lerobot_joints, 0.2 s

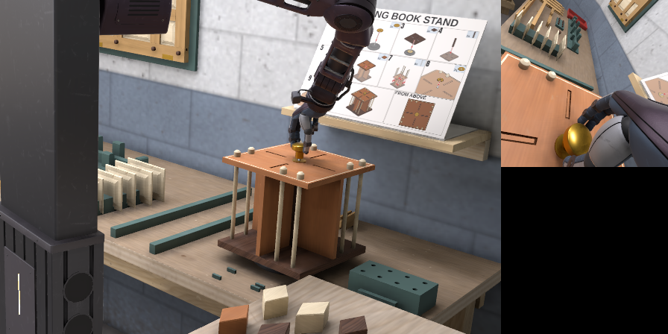R joints 78 40 -121 90 106 -18 -37, 473 -97 285, 0 0 -100, 34 94 0, 41, tips 13 13 105, 20 66 106, 5 66 106, -8 34 55, -19 33 48. Torso joints 922. Base. Camera -729 -1256 696, 65 71 -27, 75 -66 6
{"j1.pos": 78.3, "j2.pos": 40.3, "j3.pos": -120.7, "j4.pos": 90.0, "j5.pos": 105.7, "j6.pos": -18.1, "j7.pos": -37.2, "grip.pos": 50, "thumb_x.pos": 12.6, "thumb_y.pos": 12.5, "thumb_z.pos": 104.8, "index_x.pos": 19.8, "index_y.pos": 65.8, "index_z.pos": 105.9, "middle_x.pos": 5.5, "middle_y.pos": 65.8, "middle_z.pos": 105.5, "ring_x.pos": -8.5, "ring_y.pos": 34.0, "ring_z.pos": 54.7, "little_x.pos": -18.5, "little_y.pos": 33.4, "little_z.pos": 48.0, "t1.pos": 921.9, "forward.pos": 0.0, "left.pos": 0.0, "turn_left.pos": 0.0}

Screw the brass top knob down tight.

{"j1.pos": 72.6, "j2.pos": 40.5, "j3.pos": -110.4, "j4.pos": 85.1, "j5.pos": 113.9, "j6.pos": -29.9, "j7.pos": -57.3, "grip.pos": 50, "thumb_x.pos": 12.7, "thumb_y.pos": 12.3, "thumb_z.pos": 104.8, "index_x.pos": 19.9, "index_y.pos": 65.6, "index_z.pos": 105.9, "middle_x.pos": 5.5, "middle_y.pos": 65.9, "middle_z.pos": 105.5, "ring_x.pos": -8.5, "ring_y.pos": 34.0, "ring_z.pos": 55.7, "little_x.pos": -17.5, "little_y.pos": 33.4, "little_z.pos": 49.0, "t1.pos": 922.0, "forward.pos": -0.1, "left.pos": -0.1, "turn_left.pos": 0.0}
